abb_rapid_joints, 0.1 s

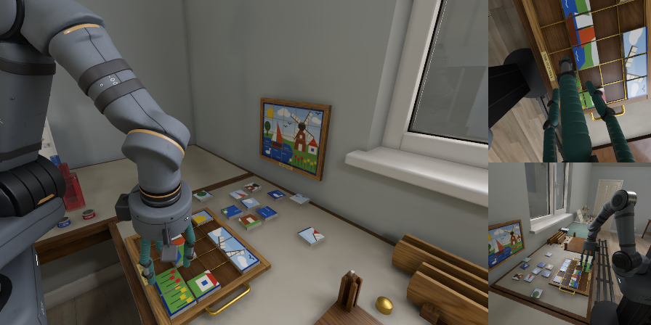R joints -45 96 16 131 -149 -53 18, 353 -17 54, 4 28 -96, 92 36 14, 70. Torso joints 629. Base. Camera 218 -410 431, 63 68 -37, 73 -68 -1
MoveAbsJ [-45.0,95.8,16.0,130.7,-149.1,-53.3,17.6], vmax, fine, tool0;
g_MoveTo 70.3;
Set_torso [629.5];
Set_base [0.0,0.0,0.0];

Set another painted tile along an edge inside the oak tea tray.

MoveAbsJ [-45.7,90.2,14.4,129.5,-146.2,-52.4,32.0], vmax, fine, tool0;
Set_base [0.0,0.1,0.0];
